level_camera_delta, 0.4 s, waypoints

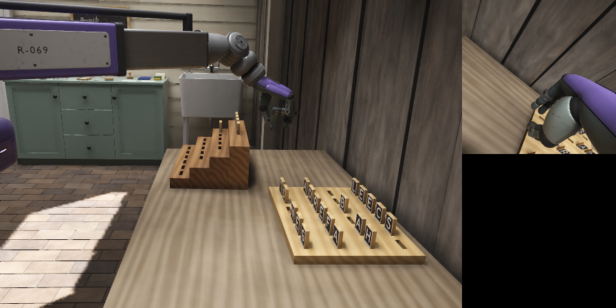R 133 209 984, 11 99 2, 99 -11 6, 21, tips 15 30 122, 24 65 123, 7 66 123, -9 31 78, -18 32 70. Base. Camera 382, 1 29 96, 100 -3 0

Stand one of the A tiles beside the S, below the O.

R551539422499503501500t500500500i500500500m500500500r500500499l500500501 B500500500
